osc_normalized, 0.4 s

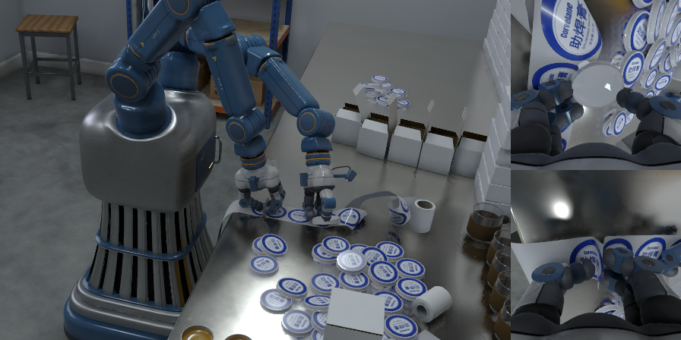R 422 -316 14, 26 1 -97, 97 3 26, 5, tips 0 -12 106, 15 16 112, -15 15 111. L 566 -340 36, 23 -52 -82, 34 -75 57, 45, tips 0 36 108, 15 -35 110, -18 -27 108. Camera 639 -1519 803, -17 85 -49, 97 23 6

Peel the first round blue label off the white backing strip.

[-0.002, 0.003, 0.000, 0.000, 0.000, 0.000, 0.91, 0.000, -0.009, 0.006, -0.002, -0.014, -0.004, 0.000, -0.012, -0.006, 0.000, 0.000, 0.000, 0.000, 0.000, 0.000, 0.48, 0.000, 0.000, 0.000, 0.000, 0.000, 0.000, 0.000, 0.000, 0.000]
